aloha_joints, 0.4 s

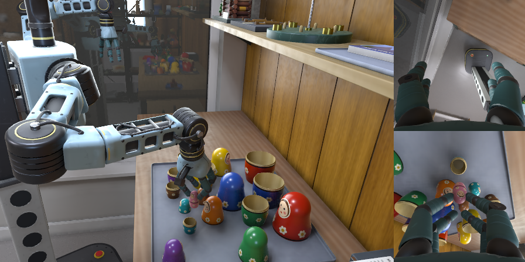R joints 102 126 -108 126 87 -75 -121, 291 -468 110, 22 13 -97, -52 86 0, 17, tips 19 -16 131, 19 17 131, -19 11 129, -19 -11 129. L joints -1 118 23 116 125 -95 124, 363 326 337, 0 0 -100, 0 -100 0, 112, tips 19 66 131, 19 -66 131, -19 -66 131, -19 66 131. Torso joints 707. Base. Camera -102 -1002 588, 53 74 -41, 82 -58 2
[-0.015, 2.056, 0.399, 2.022, 2.174, -1.666, 2.156, 1.00, 0.019, 0.066, 0.131, 0.019, -0.066, 0.131, -0.019, -0.066, 0.131, -0.019, 0.066, 0.131, 1.788, 2.194, -1.876, 2.191, 1.527, -1.313, -2.117, 0.15, 0.019, -0.016, 0.131, 0.019, 0.017, 0.131, -0.019, 0.011, 0.129, -0.019, -0.011, 0.129, 0.707, 0.000, 0.000, 0.000]

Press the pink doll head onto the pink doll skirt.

[-0.014, 2.056, 0.399, 2.022, 2.174, -1.666, 2.156, 1.00, 0.019, 0.066, 0.131, 0.019, -0.066, 0.131, -0.019, -0.066, 0.131, -0.019, 0.066, 0.131, 1.759, 2.277, -1.905, 2.169, 1.515, -1.278, -2.222, 0.02, 0.019, -0.012, 0.130, 0.019, 0.011, 0.128, -0.019, 0.011, 0.129, -0.019, -0.011, 0.129, 0.707, 0.000, 0.000, 0.000]
